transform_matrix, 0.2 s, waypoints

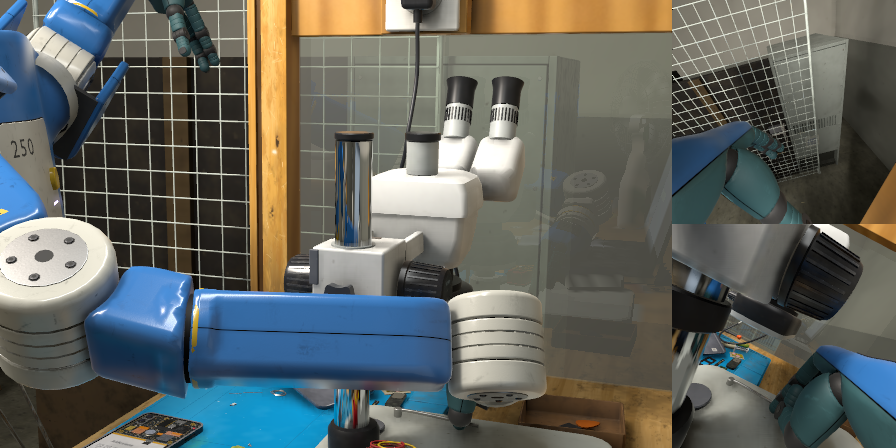R 618 -259 793, -12 46 -88, 42 83 37, 0, tips 21 43 80, 18 42 123, 6 44 74. L 304 135 1141, 41 -15 -90, -13 -99 11, 96, tips 15 12 123, 21 -106 124, 4 -106 125. Camera 503 -1034 1114, -1 99 -17, 100 1 0
right matrix: -0.899 0.421 -0.121 0.618 0.326 0.828 0.455 -0.259 0.292 0.370 -0.882 0.793; gripper: 0.000; thumb: 0.021 0.043 0.080; index: 0.018 0.042 0.123; middle: 0.006 0.044 0.074
left matrix: 0.903 -0.126 0.412 0.304 -0.068 -0.986 -0.153 0.135 0.425 0.111 -0.898 1.141; gripper: 0.096; thumb: 0.015 0.012 0.123; index: 0.021 -0.106 0.124; middle: 0.004 -0.106 0.125

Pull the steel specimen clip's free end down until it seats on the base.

right matrix: -0.895 0.432 -0.116 0.618 0.338 0.822 0.458 -0.262 0.293 0.371 -0.881 0.793; thumb: 0.021 0.045 0.080; index: 0.014 0.063 0.128
left matrix: 0.903 -0.125 0.411 0.305 -0.066 -0.986 -0.154 0.136 0.424 0.112 -0.899 1.140
